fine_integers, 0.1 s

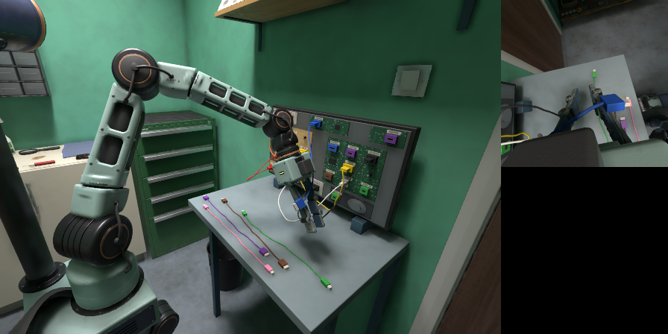R 467 -269 130, -1 -53 -85, -100 7 -3, 25. Base. Camera -14 -516 488, 65 67 -37, 72 -69 2
46742,-26855,13016,18401,-19822,5559,2493,0,0,0

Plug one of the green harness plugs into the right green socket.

44952,-29938,11008,16781,-21043,4807,2509,8,-2,-2
